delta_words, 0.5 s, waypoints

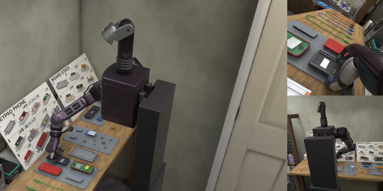R -333 1208 1256, 26 96 -10, -34 -1 -94, 27, tips 13 13 91, 13 66 92, 5 38 53, -8 36 48, -18 34 43. Base. Camera 2077, 5 53 85, 100 -9 0

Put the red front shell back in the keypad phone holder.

R left 1 tipaway 0 open 7t500495502i500505502m500500505r500498503l500499503 B500500500
